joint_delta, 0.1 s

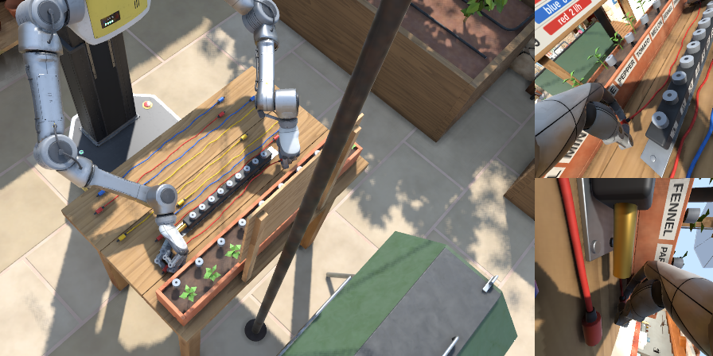R joints 45 42 -80 69 -6 -64 50, 750 -396 7, 20 -80 -57, 97 25 0, 0, tips 18 41 122, 19 64 123, 7 47 72, -10 44 64. L joints 46 35 -55 80 46 -49 19, 745 154 35, 0 0 -100, -85 53 0, 0, tips 18 -41 121, 20 -63 122, 7 -48 67, -11 -47 60. Torso joints 788. Base. Camera 1229 -707 1708, -25 41 -88, 72 68 11

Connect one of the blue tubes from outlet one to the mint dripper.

R500501501504502498499500t503528485i506475485m500500497r500501498 Lt503475487i503522487m500500500r500500500 B500500500
